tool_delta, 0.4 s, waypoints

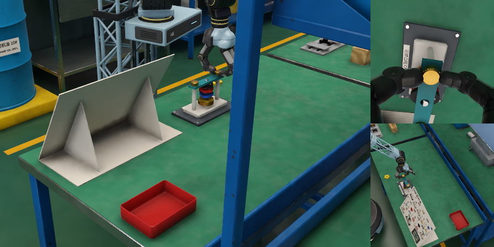R 131 665 1614, 3 100 -1, 81 -3 -59, 19, tips 0 -24 157, 30 107 170, 0 19 159, -30 107 170. Base. Camera 1640, 1 47 88, 100 -2 0

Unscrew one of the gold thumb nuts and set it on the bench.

R502502500500503412485t500508496i500490505m500488494r500493504 B500500500
